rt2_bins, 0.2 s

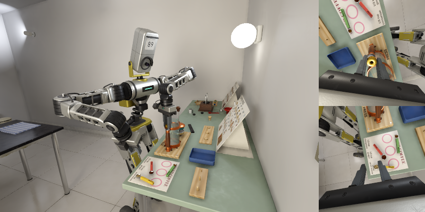R 336 -370 943, -13 49 -86, 97 26 1, 35. L 341 -118 978, 0 1 -100, -94 34 0, 26. Base. Camera 818 -798 1314, -59 76 -26, 80 60 -5

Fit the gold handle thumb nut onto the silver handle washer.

0 128 128 128 128 128 128 174 128 128 123 128 128 128 255 128 128 128
